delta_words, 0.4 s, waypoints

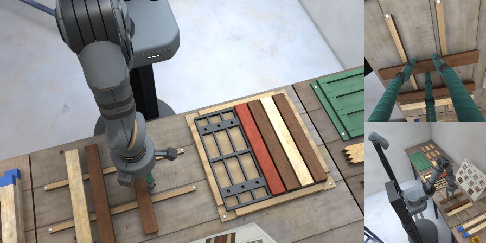R -118 881 296, 0 100 0, 73 0 -69, 54. Camera 918, -1 88 47, 100 1 0

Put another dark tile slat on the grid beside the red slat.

R right 30 up 37 away 9 tipaway 0 close 11
